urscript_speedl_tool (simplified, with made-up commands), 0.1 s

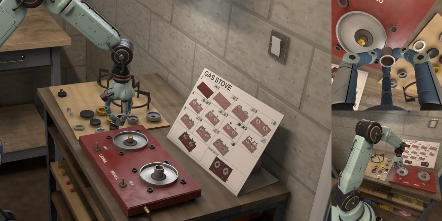R -103 866 1602, -1 100 1, -41 -1 91, 25, tips 0 -19 146, 18 10 146, -19 10 146. Base. Camera 988, 3 46 89, 100 -7 0

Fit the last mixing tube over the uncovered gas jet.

speedl(in_tool([-0.045, -0.162, 0.011, 0.00, 0.00, 0.00]), a=5)
rq_move(237)
set_thumb([0.000, 0.000, 0.000])
set_index([0.000, 0.000, 0.000])
set_middle([0.000, 0.000, 0.000])
set_base([0.000, 0.000, 0.00])
